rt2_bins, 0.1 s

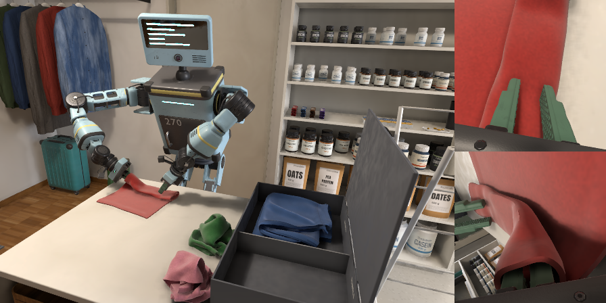R 397 -99 836, -9 80 -59, 2 -59 -81, 3. L 402 45 836, -3 -57 -82, -100 4 0, 24. Base. Camera 1453 667 1467, -90 -28 -35, -31 95 4

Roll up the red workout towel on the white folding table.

0 128 128 128 128 128 128 253 128 128 127 128 128 128 199 128 128 128
